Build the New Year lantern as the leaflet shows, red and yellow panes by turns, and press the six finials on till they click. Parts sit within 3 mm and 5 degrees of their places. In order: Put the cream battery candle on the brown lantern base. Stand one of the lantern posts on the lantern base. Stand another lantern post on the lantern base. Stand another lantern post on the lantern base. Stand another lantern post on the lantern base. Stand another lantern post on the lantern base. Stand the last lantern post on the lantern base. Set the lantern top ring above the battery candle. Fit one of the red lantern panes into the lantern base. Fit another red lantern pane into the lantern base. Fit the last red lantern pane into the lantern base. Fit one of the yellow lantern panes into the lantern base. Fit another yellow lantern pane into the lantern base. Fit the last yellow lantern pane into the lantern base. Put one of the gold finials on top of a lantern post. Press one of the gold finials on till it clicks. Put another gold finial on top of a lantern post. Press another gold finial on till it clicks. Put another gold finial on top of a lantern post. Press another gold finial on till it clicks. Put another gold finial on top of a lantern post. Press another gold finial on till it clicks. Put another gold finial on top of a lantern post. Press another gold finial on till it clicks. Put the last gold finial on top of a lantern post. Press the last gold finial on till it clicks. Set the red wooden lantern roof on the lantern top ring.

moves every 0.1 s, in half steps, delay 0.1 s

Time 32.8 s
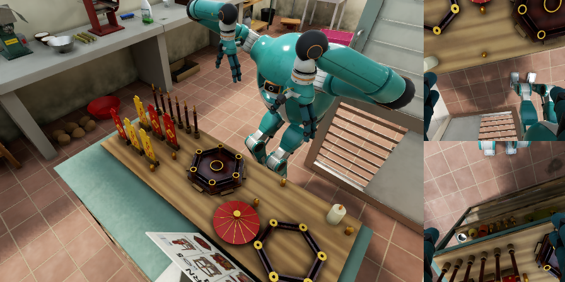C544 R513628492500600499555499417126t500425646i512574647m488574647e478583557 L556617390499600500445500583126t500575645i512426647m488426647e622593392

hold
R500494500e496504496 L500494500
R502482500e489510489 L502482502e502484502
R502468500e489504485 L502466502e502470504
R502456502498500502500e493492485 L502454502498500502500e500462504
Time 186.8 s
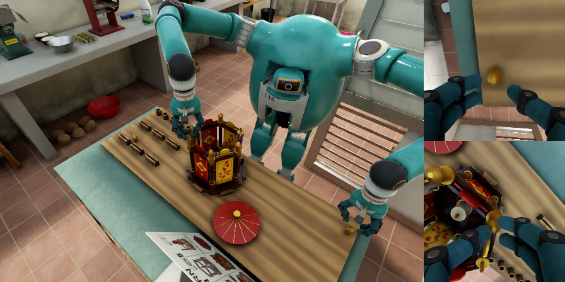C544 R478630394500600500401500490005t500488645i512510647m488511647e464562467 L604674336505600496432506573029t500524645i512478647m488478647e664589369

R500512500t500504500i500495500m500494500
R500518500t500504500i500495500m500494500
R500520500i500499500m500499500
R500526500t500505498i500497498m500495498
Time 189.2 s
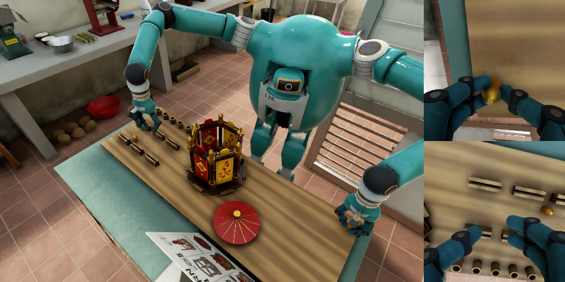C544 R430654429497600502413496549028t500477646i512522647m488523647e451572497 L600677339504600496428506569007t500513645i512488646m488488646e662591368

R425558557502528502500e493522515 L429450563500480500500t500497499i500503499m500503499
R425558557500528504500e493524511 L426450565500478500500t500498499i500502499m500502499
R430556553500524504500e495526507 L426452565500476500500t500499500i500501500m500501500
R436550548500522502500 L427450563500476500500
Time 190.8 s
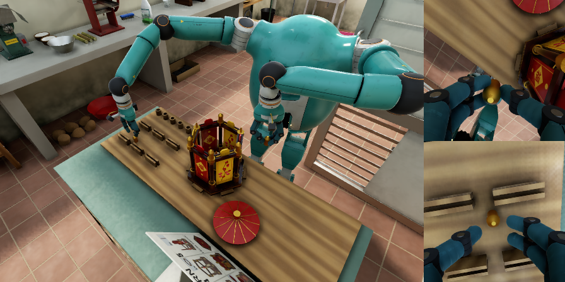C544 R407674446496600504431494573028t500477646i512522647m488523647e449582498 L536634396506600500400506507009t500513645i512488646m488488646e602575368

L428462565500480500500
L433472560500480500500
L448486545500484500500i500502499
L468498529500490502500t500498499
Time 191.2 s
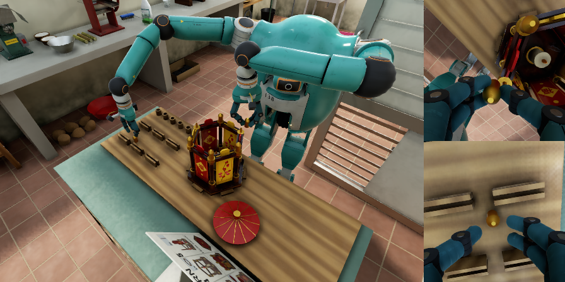C544 R407674446496600504431494573028t500477646i512522647m488523647e449582498 L523628408506600501400506493008t500513645i512488646m488488646e589571375

L485502513500494502500m500502500
L496500502
hold
hold
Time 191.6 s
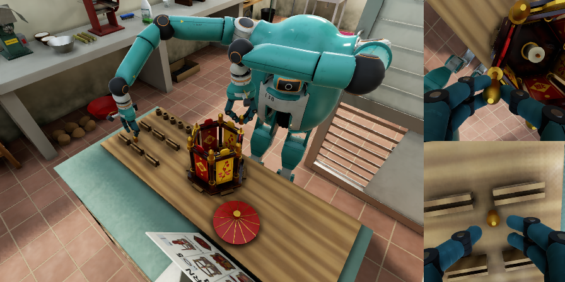C544 R407674446496600504431494573028t500477646i512522647m488523647e449582498 L520628410506600501401506490009t500514645i512488646m488488647e585571378

L500510500500500498500
L500520500499500494500
L500528500
L500530500
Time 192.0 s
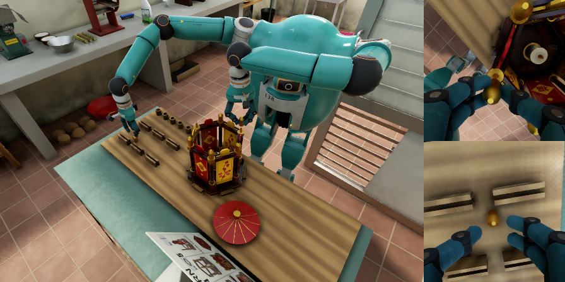C544 R407674446496600504431494573028t500477646i512522647m488523647e449582498 L520630410508600501401508490009t500514645i512488646m488488647e584572378

L500532500t500498500
L500530500i500501500m500501500
L500520500t500499500
L500508500t500501500i500499500m500499500
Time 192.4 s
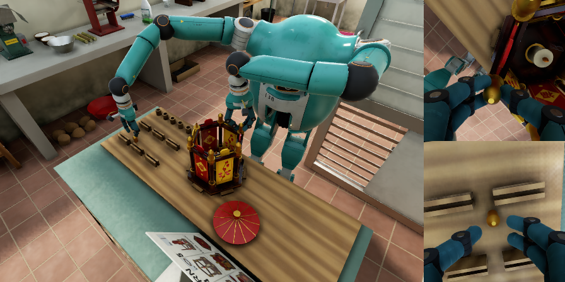C544 R407674446496600504431494573028t500477646i512522647m488523647e449582498 L520637410509600501401509490009t500514645i512488646m488488647e583576378

L500500500t500502500i500498500m500498500
L500496500t500504500i500496500m500496500
L500484500t500504500i500495500m500495500
L500472500m500495500
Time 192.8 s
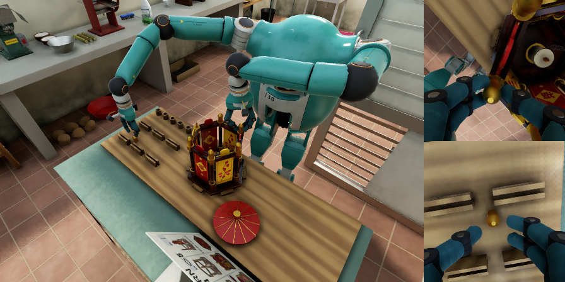C544 R407674446496600504431494573028t500477646i512522647m488523647e449582498 L520636410508600501401508490016t500517645i512485646m488485647e583575378

L502468500500500504500i500497500
L502470500499500508500t500496500i500504500m500505500
L504480500499500512500
L504490500499500510500t500495500
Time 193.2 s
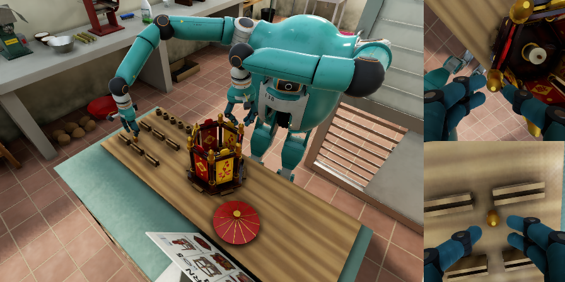C544 R407674446496600504431494573028t500477646i512522647m488523647e449582498 L521630410504600500401504490016t500517645i512484647m488484647e585573378

L502500500501500506500t500495500i500505500m500506500
L500502500t500495500i500505500m500506500
L500504500t500496500i500505500m500506500
L500506500t500495500i500505500m500506499
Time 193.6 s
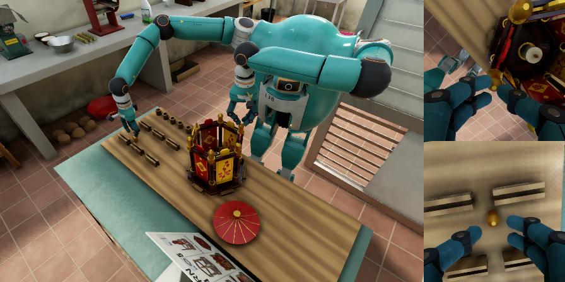C544 R407674446496600504431494573028t500477646i512522647m488523647e449582498 L521630410500600500401500490004t500511645i512490647m488491647e588572376

L500512500t500496500i500505500
L500518502i500502500m500501500
L500522500t500496498i500504498m500505498
L502528500
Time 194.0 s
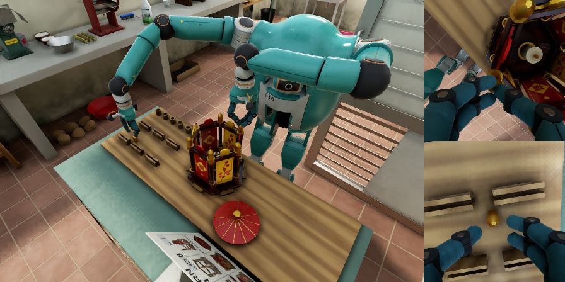C544 R407673446496600504431494573028t500477646i512522647m488523647e449582498 L521631411499600500401499490000t500508645i512494647m488495646e588573376

L502528498m500504499
hold
hold
L502526498
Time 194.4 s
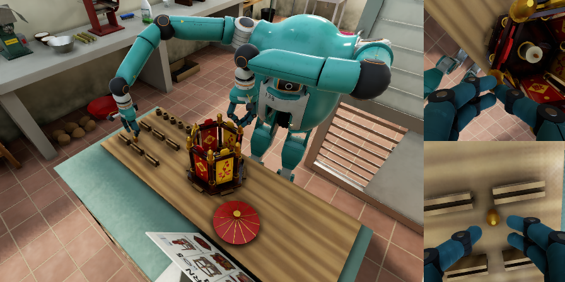C544 R407674447496600504431494573028t500477646i512522647m488523647e449582498 L521632411499600501401499490000t500509645i512494645m488495645e588573376

R498502496 L502522498
R497520494 L502506498
R495540492t500504500i500495500m500495500 L502486496
R497546494t500505500i500494500m500494500 L499466486498498500500
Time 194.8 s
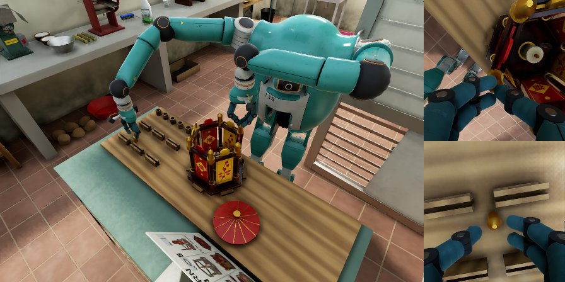C544 R407679446496600504431494573027t500477646i512522647m488522647e449585496 L521631410500600501401500490000t500507644i512496645m488496646e587573376

R500538498t500505500i500494500m500494500 L497456472498496500500i500501500
R500522502t500505500i500494500m500494500 L495474442500494500500t500503500i500496501m500496500
R500510502t500503500i500498500m500498500 L490494413502492500500t500513501i500486501m500486501
Rt500507498i500494498m500494498 L491502396500492500500t500519501i500480501m500481501
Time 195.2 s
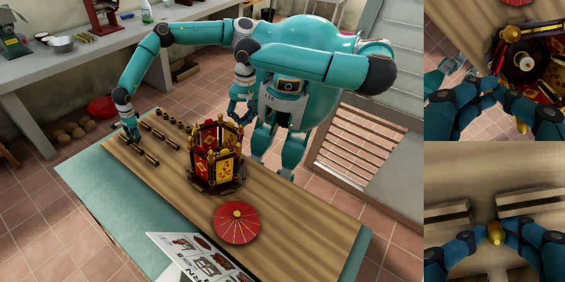C544 R407684446496600504432494573015t500483645i512515647m488516647e449588495 L520625401500600500401500486000t500507644i512494646m488495646e589570375

Rt500503500i500498500m500498500 L491502396500492500500t500517501m500482501
Rt500505498i500495498m500495498 L489514403500492500500
R500496500t500507497i500494498m500493497 L490534409498492500500m500494500
R500480500t500506497i500495498m500493497 L491558421498492500500t500501500i500498500
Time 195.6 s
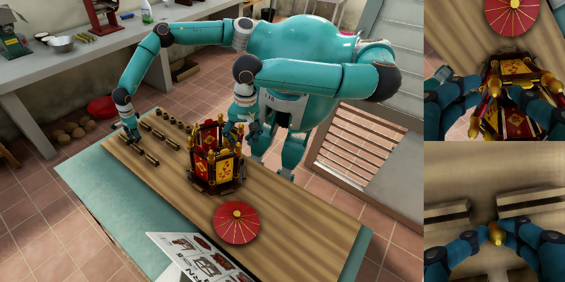C544 R407684446496600504432494573009t500486645i512511646m488514647e449588495 L518627379500600501402500480032t500526645i512476646m488477647e592573373

R500456500t500505498 L491572428498492500500
R500430500t500503499i500499500m500495499 L494578434500492500500
R504412498 L494580436500492500500
R515406493 L494582436498492500500
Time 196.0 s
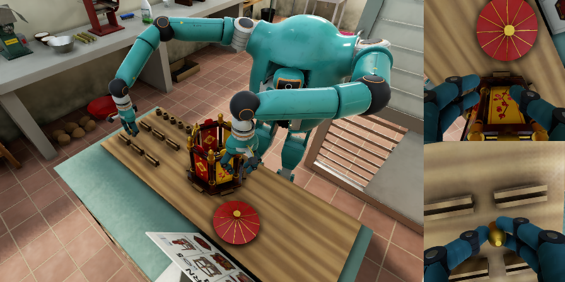C544 R407670445496600504431494573008t500487645i512510646m488514647e449581499 L516644362501600501404501474034t500526645i512475647m488475647e589585373

R533410487t500503499 L492580436498494502500
R558428477e509454515 L493576440498494502500
R578448469 L495568446498494500500
R589458466t500502500i500499500m500496499 L497554464498496500500
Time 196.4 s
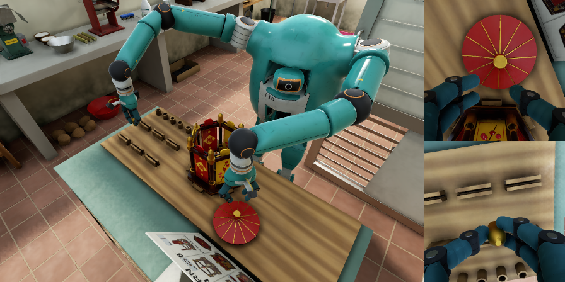C544 R416654442495600504431494572008t500486645i512510646m488514647e450573503 L515659350500600501405500469034t500526645i512475647m488475647e585593375

R589464466i500501500 L496538480498496500500
R591462464i500501500 L497518492
R591462464t500502499m500497499 L500506498
R591462466e508476479
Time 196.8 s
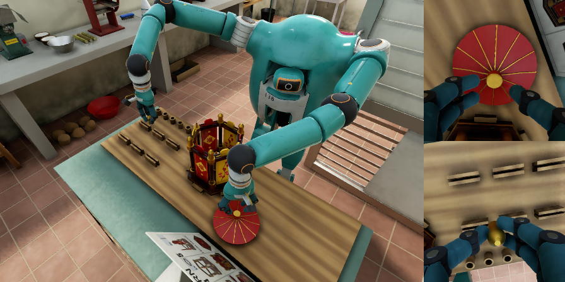C544 R436646434495600504431494572009t500486645i512511646m488514647e452568503 L514666346500600500405500467034t500526645i512475647m488475647e581598378

R591464464t500501499m500498499e510474473
R591464464e511474469
R591462464
R591460464t500503499i500499500m500497499
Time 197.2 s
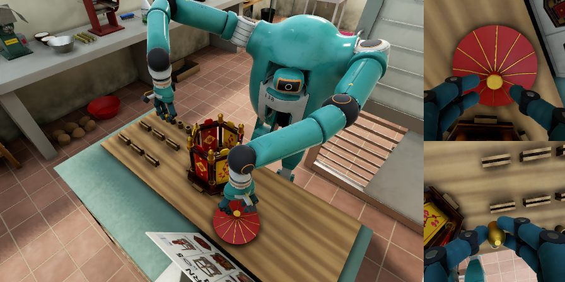C544 R458636426495600504431494572010t500485645i512511646m488514647e454561496 L514666346500600500405500467034t500526645i512475647m488475647e581598378

R591464466t500504499i500498500m500496499
R585466466i500497499
R578468469m500495498
R558478477t500502500i500499500m500496499e517482466
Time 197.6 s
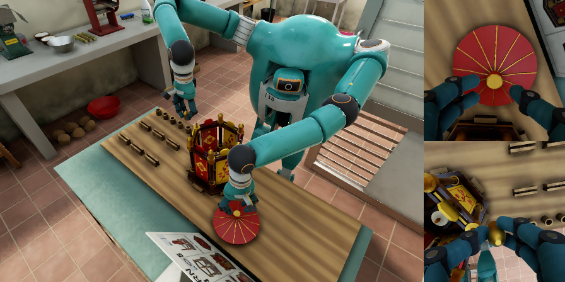C544 R477629419495600505431493572009t500486645i512510646m488514647e458557486 L514666346500600500405500467034t500526645i512475647m488475647e581598378

R539490486t500502499e512486479
R518498494t500502499m500497499e507492489
R506502497500500498500t500501499i500501500m500498499
hold
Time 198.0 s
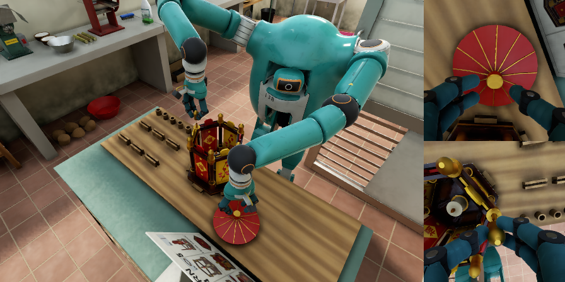C544 R482627417496600505431494572009t500485645i512510646m488513647e460554483 L514666346500600500405500467034t500526645i512475647m488475647e581598378

Rt500501500
Rt500502500i500499500
Rt500503499m500497499
R498506500500500502500
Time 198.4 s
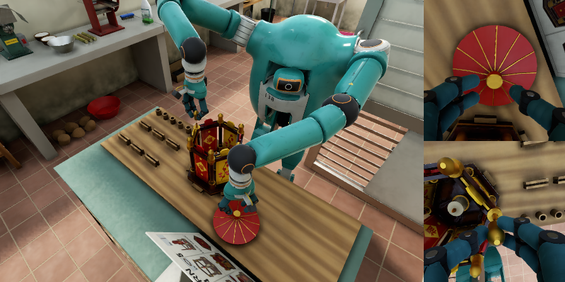C544 R482628417496600504431494572010t500485645i512511646m488513647e460555483 L514666346500600500405500467034t500526645i512475647m488475647e581598378

R496514502501500506500
R498522502503500508500
R500528502t500501500
R500532500500500502500
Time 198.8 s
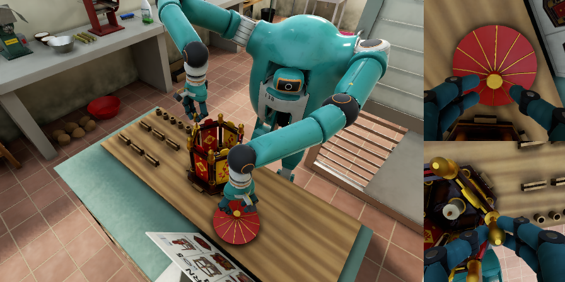C544 R482632417492600506432490572009t500486645i512511646m488513647e460556481 L514666346500600500405500467034t500526645i512475647m488475647e581598378

R500532500m500498500
R500526500t500501500m500499500
R500514500t500501500i500501500m500501500
Rt500499500i500502500m500502500
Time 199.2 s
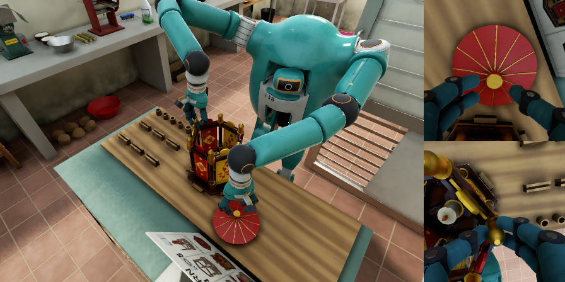C544 R482637417492600505432490572010t500485646i512511646m488514647e459558480 L514666346500600500405500467034t500526645i512475647m488475647e581598378

R500500500t500497500i500503500m500503500
R500490500t500496500i500504500m500504500
R500478500t500496500i500506500m500504500
R498468500498500498500i500506500
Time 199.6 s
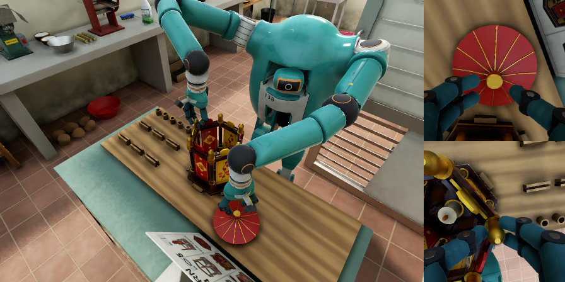C544 R482635417492600505432491572017t500482646i512515646m488518647e459557481 L514666346500600500405500467034t500526645i512475647m488475647e581598378

R498466502495500492500
R498474502493500491500t500506500i500495500m500494500
R498486500493500489500t500506500i500495500
R498496500495500490500
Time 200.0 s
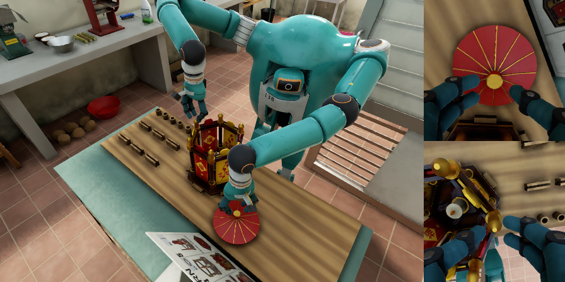C544 R482630417497600501431497573016t500483646i512516647m488517647e459556485 L514666346500600500405500467034t500526645i512475647m488475647e581598378

Rt500506500i500495500m500494500
R502504500t500505500i500495500m500494500
R502506500t500506500i500495500m500494500
R500508500t500506500i500495500m500494500
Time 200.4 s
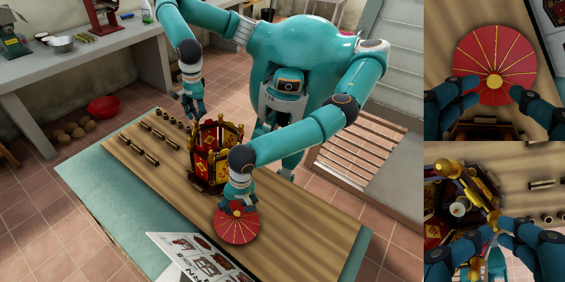C544 R482630417500600500431500573003t500490646i512511647m488510647e458557487 L514666346500600500405500467034t500526645i512475647m488475647e581598378

R500514500i500495500m500495499
R500520500t500501499i500499500m500498499
R500526502t500505497i500497498m500495498
R498528502
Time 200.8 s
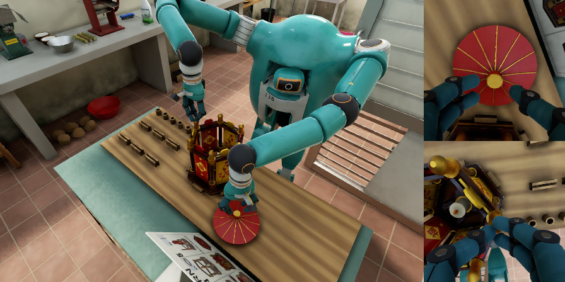C544 R482632417500600499431501573000t500493645i512506646m488507646e457558486 L514666346500600500405500467034t500526645i512475647m488475647e581598378

hold
hold
hold
hold
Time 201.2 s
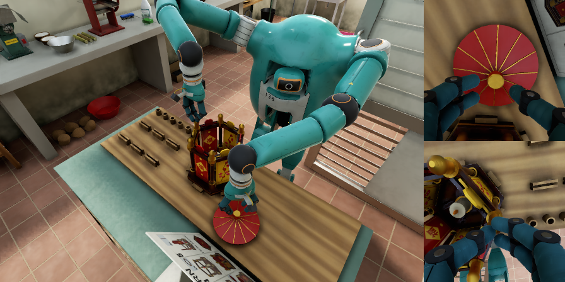C544 R482632417500600499431501573000t500493645i512505645m488507646e457558486 L515666346500600500405500467034t500526645i512475647m488475647e581598378

R496506502e502496500 L496516496
R496484504e505488506 L496534496t500496500i500504500m500505500
R493454511e504482520 L496538498t500488500i500512500m500512500
R488430523e503476538 L498528500t500498500i500501500m500502500
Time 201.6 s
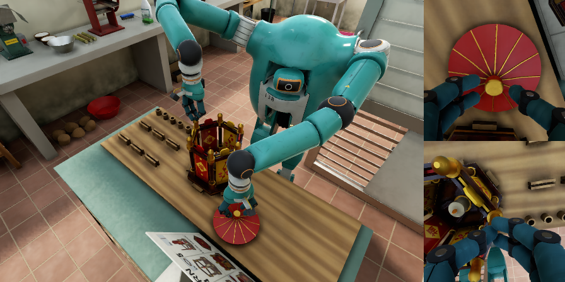C544 R481629418500600500431500573000t500495644i512505645m488505646e458557487 L514672346501600500405501467031t500524645i512477647m488477647e580601379

R476450550t500499500i500503501m500501500 L502518502t500493498i500506498m500506498
R465478576t500491501i500509501m500509500 Lt500495500i500505500m500505500
R456498588t500486501i500513501m500514500 Lt500494499i500505499m500506499
R454502589t500487501m500513500 Lt500490497i500508498m500509498
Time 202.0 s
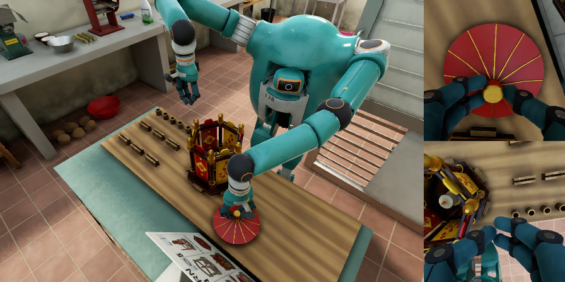C544 R475620430500600499431500573001t500491645i512510646m488508646e457555500 L514674346500600500406500467017t500517645i512484646m488483647e579603380

R456502588 Lt500485493i500511496m500512495
R458502588t500496500 Lt500488495i500508497m500510496
R456504588 Lt500490496i500507498m500509497
R456504586 L500498502
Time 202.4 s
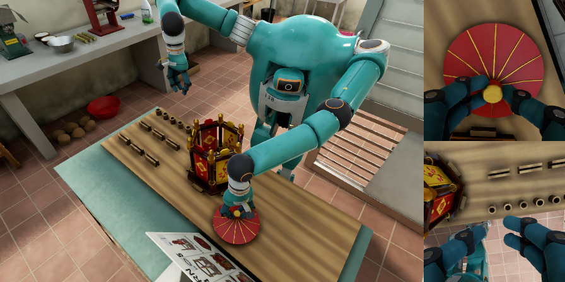C544 R466621449500600499431501573021t500480645i512518646m488518646e456561522 L514674346500600500405500467014t500516645i512485646m488485646e579603380

R459502582 L498478504
R465502574 L497452508
R473502555 L497422512t500489496i500508497m500510496
R483502536 L496404518
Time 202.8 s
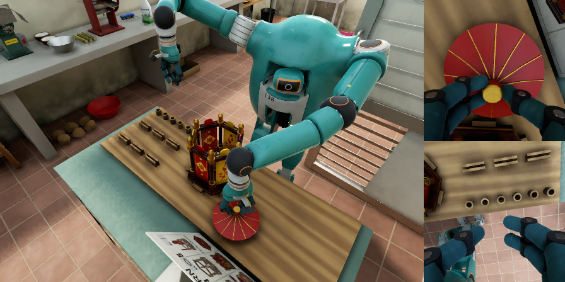C544 R457621466500600499431501573022t500480645i512518646m488519646e461567540 L513667347500600500405500467014t500516645i512485646m488484647e580600378

R491502517 L494392521t500487495i500509497m500511496
R496502504 L494392523502500500500t500486494i500510496m500512495
L494392523t500485494i500511496m500513495
R500500500 L494392523
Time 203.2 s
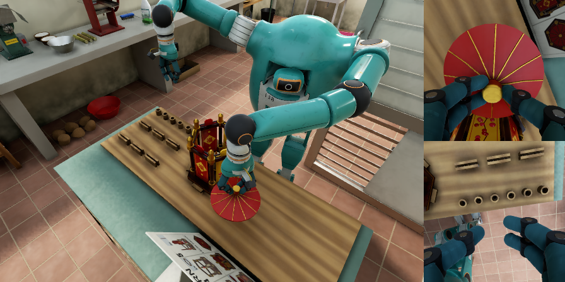C544 R455621470500600500431500573022t500480645i512518646m488519646e462569544 L512644352500600500405500467014t500516645i512485646m488485646e583587376

L492390525
L492392527
L488408545
L480428568
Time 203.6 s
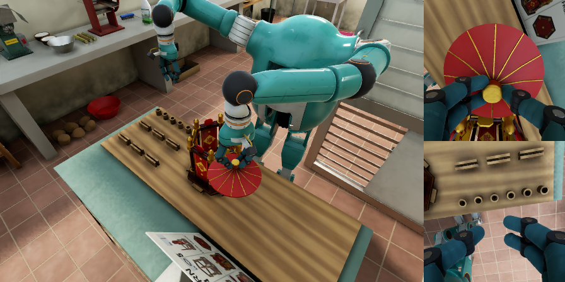C544 R455621470500600500431500573022t500480645i512518646m488519646e462569544 L511621358500600500406500467014t500516645i512485646m488485646e582575379

L474460589
L471488601
L470500607
L472500607
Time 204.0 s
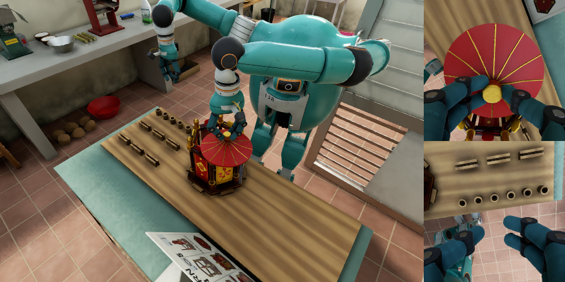C544 R455621470500600500431500573022t500480645i512518646m488519646e462569544 L505613378500600500405500467014t500516645i512485646m488485646e579569383

L473504603
L474510595
L480518568
L489520539
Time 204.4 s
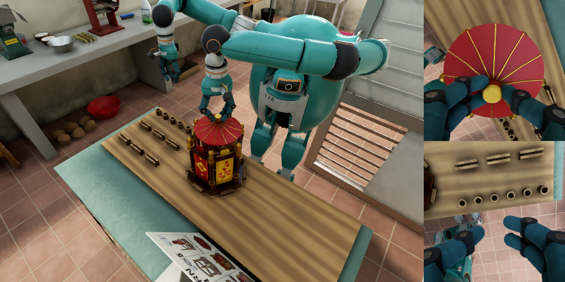C544 R455621470500600500431500573022t500480645i512518646m488519646e462569544 L499615399500600500405500467014t500516645i512485646m488485646e573568389

L497514516
hold
L500500500
hold
L498500498
